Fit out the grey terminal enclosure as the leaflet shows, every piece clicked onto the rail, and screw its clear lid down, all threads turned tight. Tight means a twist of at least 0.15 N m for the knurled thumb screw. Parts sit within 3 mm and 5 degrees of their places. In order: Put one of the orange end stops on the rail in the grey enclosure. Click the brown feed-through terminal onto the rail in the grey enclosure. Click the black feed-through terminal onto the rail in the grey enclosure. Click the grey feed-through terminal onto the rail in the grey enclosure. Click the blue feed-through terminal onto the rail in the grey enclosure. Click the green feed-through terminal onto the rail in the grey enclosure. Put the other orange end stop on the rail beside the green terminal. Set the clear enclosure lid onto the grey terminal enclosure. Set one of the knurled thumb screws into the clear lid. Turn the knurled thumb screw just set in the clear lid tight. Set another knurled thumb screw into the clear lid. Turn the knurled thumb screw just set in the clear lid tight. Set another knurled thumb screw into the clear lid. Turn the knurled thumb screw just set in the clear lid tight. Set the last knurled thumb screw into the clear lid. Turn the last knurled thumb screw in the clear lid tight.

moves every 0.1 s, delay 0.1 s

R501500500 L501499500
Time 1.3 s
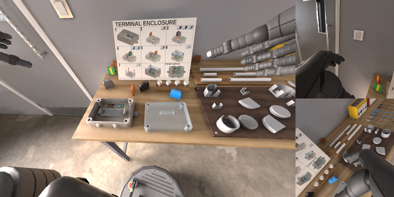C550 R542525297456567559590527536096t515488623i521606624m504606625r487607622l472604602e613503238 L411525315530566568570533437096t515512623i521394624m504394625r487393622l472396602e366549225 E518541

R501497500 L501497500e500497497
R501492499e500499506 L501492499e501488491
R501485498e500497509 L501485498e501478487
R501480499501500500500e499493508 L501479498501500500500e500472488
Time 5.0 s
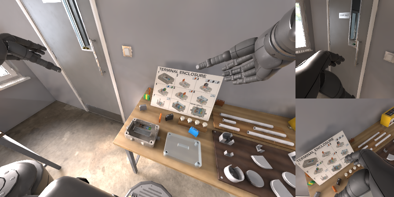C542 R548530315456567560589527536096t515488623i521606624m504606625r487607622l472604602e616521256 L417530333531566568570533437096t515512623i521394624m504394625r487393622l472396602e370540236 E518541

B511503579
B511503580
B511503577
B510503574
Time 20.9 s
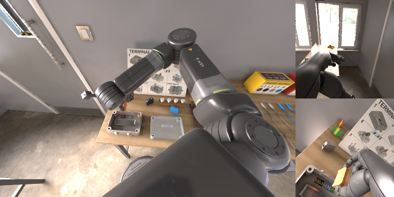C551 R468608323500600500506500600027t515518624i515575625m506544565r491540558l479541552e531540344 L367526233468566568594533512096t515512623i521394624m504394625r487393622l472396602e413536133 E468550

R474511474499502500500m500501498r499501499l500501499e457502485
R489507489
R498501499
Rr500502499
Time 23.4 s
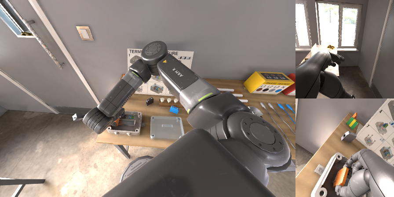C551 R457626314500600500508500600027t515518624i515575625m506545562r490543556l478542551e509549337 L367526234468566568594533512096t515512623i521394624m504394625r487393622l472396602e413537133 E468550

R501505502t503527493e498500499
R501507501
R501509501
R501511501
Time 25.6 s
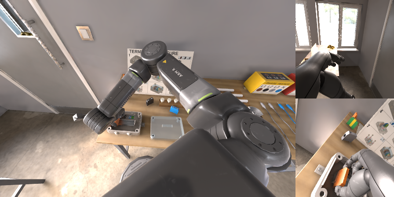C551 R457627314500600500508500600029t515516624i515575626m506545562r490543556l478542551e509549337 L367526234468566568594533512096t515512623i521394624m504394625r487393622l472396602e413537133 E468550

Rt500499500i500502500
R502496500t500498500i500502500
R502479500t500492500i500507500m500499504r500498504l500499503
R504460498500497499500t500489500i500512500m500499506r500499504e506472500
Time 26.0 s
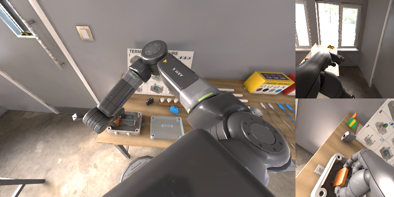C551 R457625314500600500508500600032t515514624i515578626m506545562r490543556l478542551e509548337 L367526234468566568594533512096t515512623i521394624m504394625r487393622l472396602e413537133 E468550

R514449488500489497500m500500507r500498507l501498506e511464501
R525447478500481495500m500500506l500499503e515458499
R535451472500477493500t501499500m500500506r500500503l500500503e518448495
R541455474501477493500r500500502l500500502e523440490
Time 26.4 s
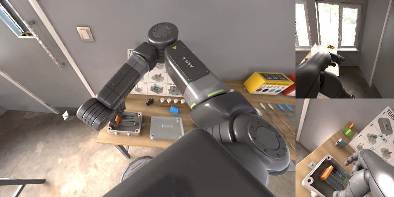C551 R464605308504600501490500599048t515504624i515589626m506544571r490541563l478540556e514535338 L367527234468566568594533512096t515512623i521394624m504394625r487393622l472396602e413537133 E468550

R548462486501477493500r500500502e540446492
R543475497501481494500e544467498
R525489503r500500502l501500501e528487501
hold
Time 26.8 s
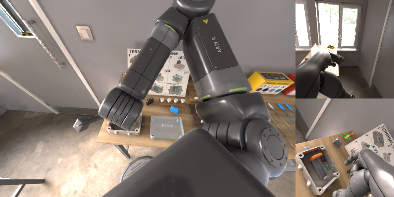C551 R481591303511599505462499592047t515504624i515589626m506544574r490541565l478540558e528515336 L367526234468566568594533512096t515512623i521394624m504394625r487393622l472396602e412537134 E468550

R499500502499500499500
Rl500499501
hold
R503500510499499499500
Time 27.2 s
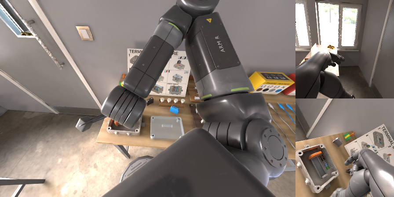C551 R482591303513599505461501592047t515504624i515589626m506544574r490541566l479539559e530514335 L367526234468566568594533512096t515512623i521394624m504394625r487393622l472396602e413537133 E468550

R509500527498498496500
R514500544497497493500
R516501556495495491500
R518501561495493490500
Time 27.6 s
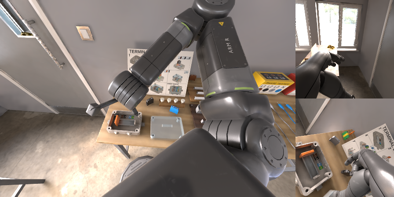C551 R486591315519598502458506591047t515504624i515589626m506544574r490541566l479539560e542517339 L367526234468566568594533512096t515512623i521394624m504394625r487393622l472396602e413537133 E468550

R518501562495492490500e550513499
R525501555496491490500
R537502544496490491500
R549504532496490492500
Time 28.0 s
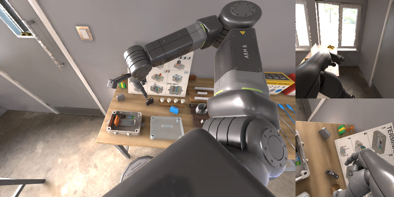C551 R495592338533594498450520585047t515504624i515589626m506544574r490541566l479539560e564523339 L367526234468566568594533512096t515512623i521394624m504394625r487393622l472396602e413537133 E468550

R557505524496490493500
R561505520497489494500e562525473
R561505519497489495500e561528467
R560505519498489497500
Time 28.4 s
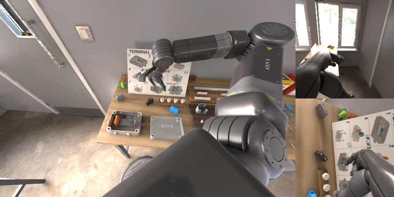C551 R519594348542591498441529575047t515504624i515589626m506544574r490541566l479539560e589533331 L367526234468566568594533512096t515512623i521394624m504394625r487393622l472396602e412537133 E468550

R560505518498488497500
R560505518498488498500
R560504519499488499500
R561505518500488501500
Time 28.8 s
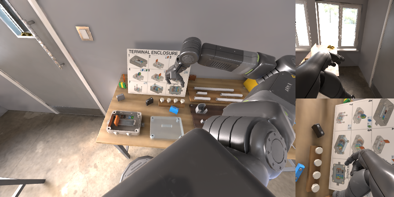C551 R544596355544590503430532564047t515504624i515589626m506544574r490541566l479539560e610549314 L367526234468566568594533512096t515512623i521394624m504394625r487393622l472396602e412537133 E468550

R561505518501487502500e522542452
R560505519502487503500e514537458
R560506522502487504500e509530465
R557508527503487504500e505519476
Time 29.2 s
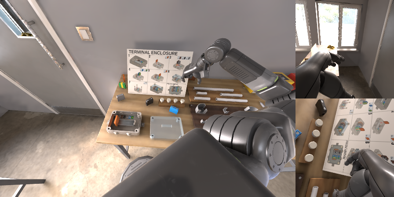C551 R569598363539592512419528551047t515504624i515589626m506544574r490541566l479539560e619566295 L366526234468566568594533512096t515512623i521394624m504394625r487393622l472396602e412537133 E468550

R552511534504486505500e501512489
R542514543506486506500e498502504
R531518550506486507500e495495517
R520520555507486508500
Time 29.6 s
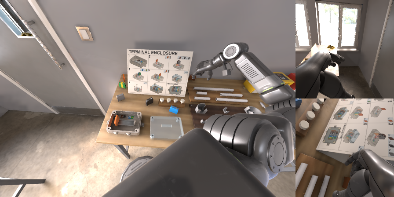C551 R589604379527593523408518536047t515504624i515589626m506544574r490541566l479539560e620570290 L366526234468566568594533512096t515512623i521394624m504394625r487393622l472396602e411537134 E468550

R510521557508486508500e489472538
R504519551508488507500e486463541
R501515540507491505500e484463538
R499511532506493504500e479466536
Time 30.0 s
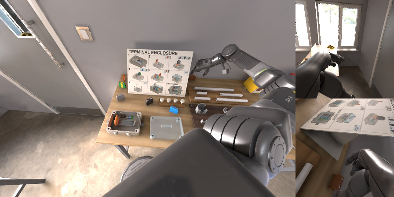C551 R593612400511593535402504520047t515504624i515589626m506544574r490541566l479539560e615560304 L366526234468566568594533512096t515512623i521394624m504394625r487393622l472396602e411537133 E468550

R498507522504495503500e481477527
hold
R498500503
hold
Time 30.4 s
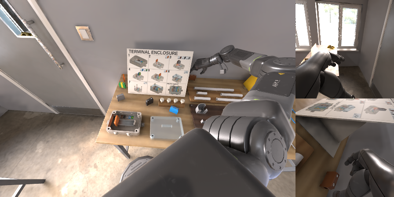C551 R593615407506592540401500514047t515504624i515589626m506544574r490541566l479539560e609550315 L367526234468566568594533512096t515512623i521394624m504394625r487393622l472396602e412537133 E468550

hold
R499510504500500499500t500503500i500498500
R499521509501500499500i500497500e488500515 Le500500500
R499525511e483503518
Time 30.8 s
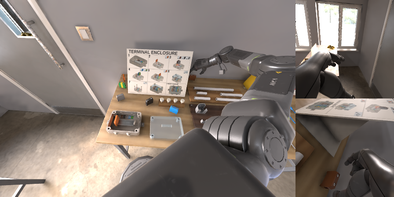C551 R593618409506591540401500514046t515505624i515589626m506544574r490541566l479539560e608549316 L367526234468566568594533512096t515512623i521394624m504394625r487393622l472396602e412537133 E468550

R500523511t500504500i500497500e485511516 Le500501500
R500518509t499500500i500501500e488513513
R501515505t500504500i500496500e492516508
R500509503t501514499i501486499m500500498r500500497l500501498
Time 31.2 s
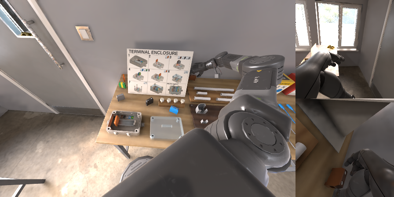C551 R594627412506591541401500514042t515508624i515586626m506544574r490541566l479539560e602553323 L367526234468566568594533512096t515512623i521394624m504394625r487393622l472396602e412537133 E468550

Rt500499500i500499500m500500501r500499500l501500500
Rt500496500i500504500
Rt499492500i499508500l500500501
Rt500497500
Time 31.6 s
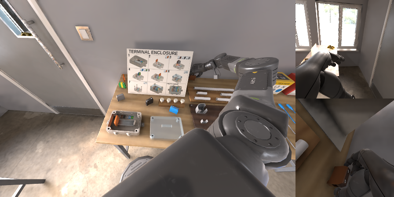C551 R594628413506591541401500514039t515509625i515584626m506544574r490540566l479539559e600555324 L367526234468566568594533512096t515512623i521394624m504394625r487393622l472396602e412537133 E468550

Ri500501500
hold
R498499500
hold
hold
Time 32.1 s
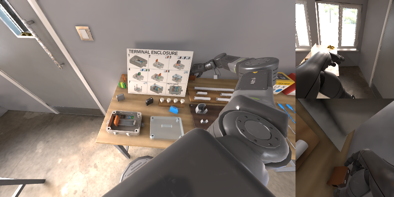C551 R594628413506591541401500514042t515508624i515586626m506544575r490540566l478539560e600555324 L367526234468566568594533512096t515512623i521394624m504394625r487393622l472396602e412537133 E468550

hold
R499499500t500504500i500496500
hold
Rt500504500
Rt500504500i500496500
Ri500496500
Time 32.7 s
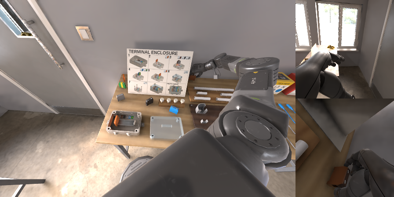C551 R594628413506591541401500514037t515511624i515582626m506544575r490540566l478539560e601555324 L367526234468566568594533512096t515512623i521394624m504394625r487393622l472396602e412537133 E468550

Rt500503500i500495500
Rt500503500i500495500
Rt500504500i500495500
Rt500502500i500497500m500500499
Rt501509499i501491499m500500498r500501498l501500499
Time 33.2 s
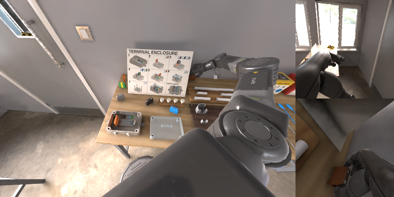C551 R594628413506591541401500514031t515514625i515577626m506544574r490540566l479539559e601555324 L367526234468566568594533512096t515512623i521394624m504394625r487393622l472396602e412537133 E468550

Rt501516498i502484497m500500497r500500497l501500497
R498499500t501519497i502481496m500500497
R497486494t501521496i502480495m500500497r500500497
R496466487m500500497r500500497l501500498
R494448481500500500500i502481496m500500497l501500498
R491440479m500500497r500500497l500500498
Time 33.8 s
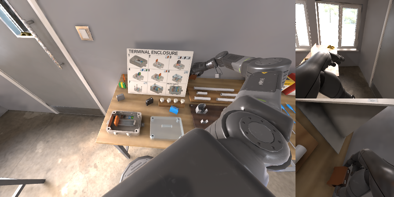C551 R593622410506591541401500514029t515515624i515576625m506544570r490540562l479539556e606553318 L367526234468566567594533512096t515512623i521394624m504394625r487393622l472396602e412537133 E468550

R489438478m500500497l500500498
R488437479
R487438480m500500497r500501497l500501498
R487437480
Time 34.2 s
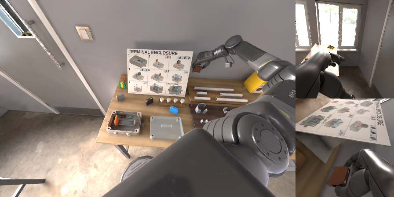C551 R589597401506591541401500514029t515516624i516576625m506544566r491540559l479539554e615553306 L366526234468566568594533512096t515512623i521394624m504394625r487393622l472396602e411537133 E468550

R486438478
R485439477m500501498r499501499l500501499
R478445474
R468452470
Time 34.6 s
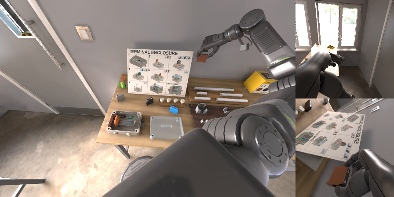C551 R584572392506591541401500515029t515516624i516576625m506544564r490541557l479541552e617554302 L366526234468566568594533512096t515512623i521394624m504394625r487393622l472396602e411537133 E468550

R458466465r500502499l500501499
R451481463
R447492461
R445498461499500500500
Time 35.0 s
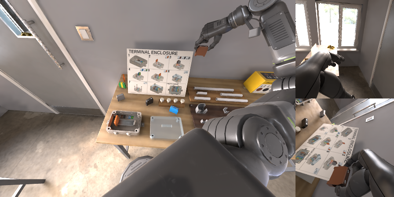C551 R569557378507591541401501515030t515516624i516576625m506545563r490543556l478542551e618554301 L366526234468566568594533512096t515512623i521394624m504394625r487393622l472396602e411537133 E468550

R444500461499505500500
R443501462499513501500
R443501462499518501500
R443501462500519501500
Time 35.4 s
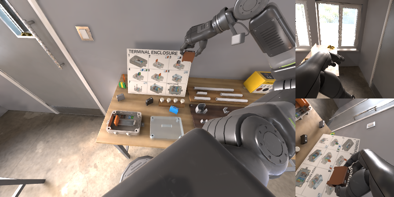C551 R547556362511591540403501523030t515516624i516576625m506545563r490543556l478542551e617553302 L366526234468566568594533512096t515512623i521394624m504394625r487393622l472396602e411537133 E468550

R443500462500519500500
R443500462499520501500e460469548
R444500463499520501500e447458550
R445499462500520501500e431450548
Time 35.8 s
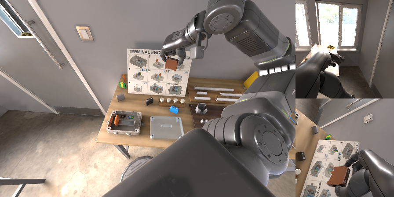C551 R524557345521591536412501548030t515516624i516576625m506545563r490543556l478542551e606544318 L366526234468566568594533512096t515512623i521394624m504394625r487393622l472396602e411537134 E468550

R444500462499520500500e417447543
R444500462499520501500e411437524
R443501462500520500500e410427502
R445501462500520500500e413424480
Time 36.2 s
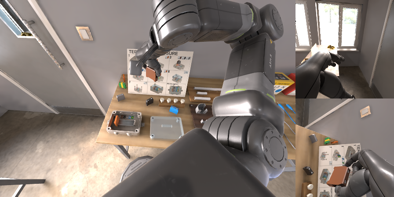C551 R502557329529591528429501571030t515516624i516576625m506545563r490543556l478542551e575522334 L367526234468566567594533512096t515512623i521394624m504394625r487393622l472396602e412537133 E468550

R446510465500520500500e414435468
R448522470500520501500e415453463
R456538480500520501500e420481473
R466551491500519501500t502520497e429506487
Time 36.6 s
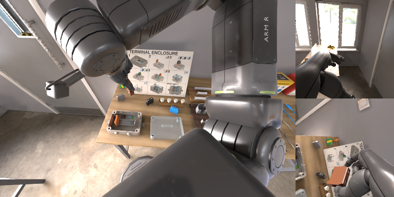C551 R480561314537591520452500588030t515516624i516576625m506545563r490543556l478542551e539495324 L367526234468566568594533513096t515512623i521394624m504394625r487393622l472396602e412537134 E468550

R475561500499519501500
R480563505500519501500
R483563506500519501500e451544507
R483562505500518501500
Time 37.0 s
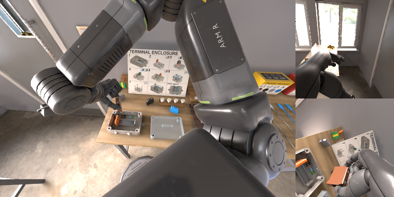C551 R469585312541591509479500598030t516516625i516576625m506545563r490543556l478542551e513502321 L367526234468566568594533512096t515512623i521394624m504394625r487393622l472396602e412537134 E468550

R485557504500517501500e465553509
R487547504500515501500e477558513
R492531503500510500500e488547512
R497514502
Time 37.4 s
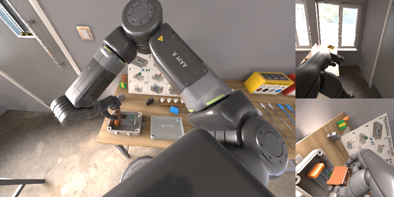C551 R462608313541591499503500600030t516516625i516576625m506545563r490543556l478542551e499524325 L367527234468566568594533512096t515512623i521394624m504394625r487393622l472396602e413537134 E468550

hold
hold
hold
R501499501
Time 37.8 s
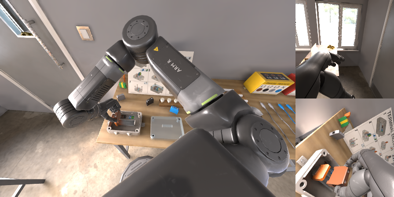C551 R461612313542591497507500600030t516516625i516576625m506545563r490543556l478542551e498530327 L367526234468566568594533512096t515512623i521394624m504394625r487393622l472396602e412537133 E468550

hold
R502500502
R502500502
R502499502
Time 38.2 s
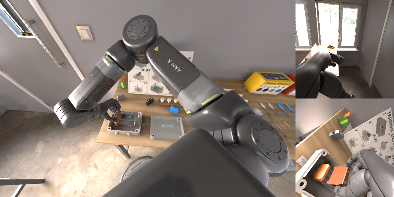C551 R462612313541591497507500600030t516516625i516576625m506545563r490543556l478542551e498530327 L367526234468566568594533512096t515512623i521394624m504394625r487393622l472396602e413537133 E468550

hold
hold
hold
R500507501
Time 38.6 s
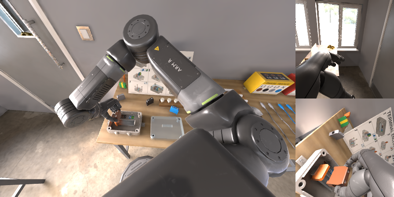C551 R462612313541591497507500600030t516516625i516576625m506545563r490543556l478542551e498530327 L367526234468566568594533512096t515512623i521394624m504394625r487393622l472396602e412537133 E468550

R500515502499501500500
R500520502e497522504
R499521503e499527506
R498520502e497524503
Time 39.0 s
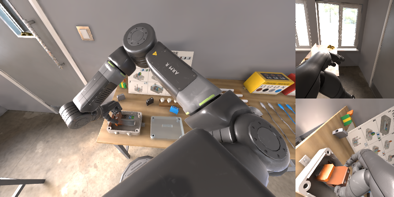C551 R462618314542591496508501600030t516516625i516576625m506545563r490543556l478542551e497534328 L367527234468566568594533512096t515512623i521394624m504394625r487393622l472396602e413537134 E468550

R498519502e497521502
R498514501500500501500e497516500
R499509500e498512500
R499505499e499508500
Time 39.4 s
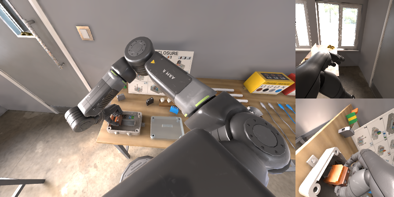C551 R461625314541591496508501600030t515516625i515576625m506545563r490543556l478542551e497543329 L367526234468566568594533512096t515512623i521394624m504394625r487393622l472396602e412537133 E468550

R500503499e499508500
R500502499e501506501
R500503500
hold
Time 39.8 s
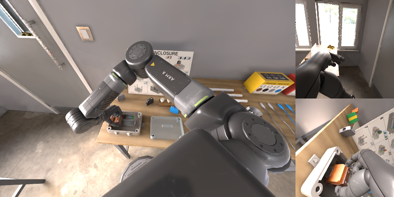C551 R460627314541591496508500600029t515516625i515576625m506545563r490543556l478542551e497547330 L367527234468566568594533512096t515512623i521394624m504394625r487393622l472396602e412538133 E468550

hold
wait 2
Rt505519496
Rt505528493i503471492
R500504501t506531492i504468491
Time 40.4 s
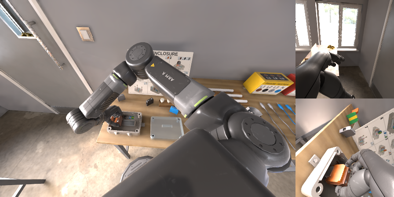C551 R460627314541591496508500600029t514516624i515576625m506545563r490543556l478542551e497547330 L367527234468566568594533512096t515512623i521394624m504394625r487393622l472396602e413537133 E468550

R500506501t505532491
R500508501
R500512501
R500515501t505531492i506468491e499514500
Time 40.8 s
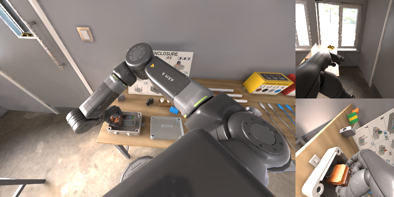C551 R460627314541591497508500600029t513517624i514576625m506545563r490543556l478542551e496548330 L367527234468566568594533512096t515512623i521394624m504394625r487393622l472396602e412537134 E468550

R501516501e499515500
R501513501e501511501
hold
hold
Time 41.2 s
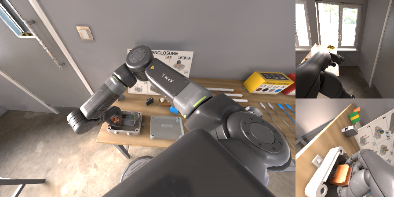C551 R460629314541591497508500600029t510517624i516576625m506545563r490543556l478542551e497550330 L367526234468566568594533512096t515512623i521394624m504394625r487393622l472396602e412537134 E468550

hold
R502505500
R503501500
R503498500
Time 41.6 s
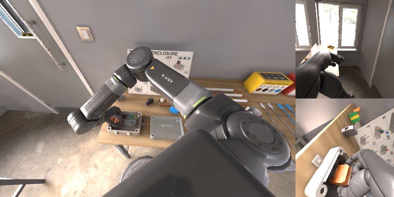C551 R460629314541591497508500600028t509517623i517576625m506545563r490543556l478542551e496550330 L367527234468566568594533512096t515512623i521394624m504394625r487393622l472396602e412537134 E468550

R503496500
R502496500
Rt504531492
hold
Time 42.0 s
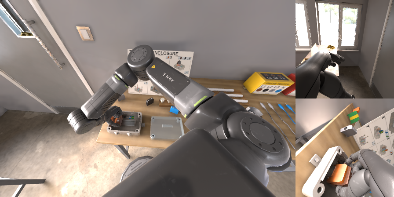C551 R461628314541591496508501600029t513517624i519576626m506545563r490543556l478542551e498549330 L367527234468566568594533512096t515512623i521394624m504394625r487393622l472396602e413537133 E468550

hold
hold
hold
hold
R500500500
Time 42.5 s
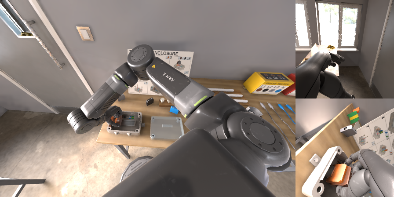C551 R461628314541591496508501600029t512517624i519576626m506545563r490543556l478542551e498549330 L367527234468566568594533512096t515512623i521394624m504394625r487393622l472396602e413537133 E468550

hold
Rt503531492
R501500500
hold
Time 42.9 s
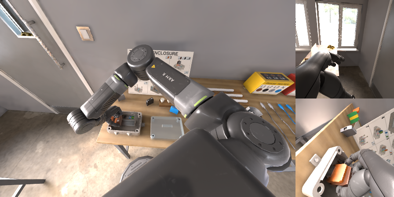C551 R461628314541591496508501600029t512517624i519576626m506545563r490543556l478542551e498549330 L367527234468566568594533512096t515512623i521394624m504394625r487393622l472396602e413537133 E468550

hold
R501495500t504527494i500471492
R501489500t504525495i500473493
R502482501t504523496i500475494e500481499
